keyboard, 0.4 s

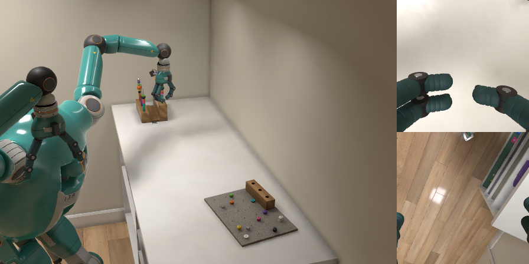R -386 606 1073, -1 100 0, 71 0 71, 126, tips 0 -75 146, 12 74 147, -12 74 147. L -155 784 1995, 0 100 0, 64 0 76, 19, tips 0 18 129, 12 -18 130, -12 -18 130. Base. Camera 1772, 0 43 90, 100 0 0

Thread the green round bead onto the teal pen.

L> d46 f19 s84 e7 x1 thumb 0 0 1 index 0 1 1 middle 0 1 0
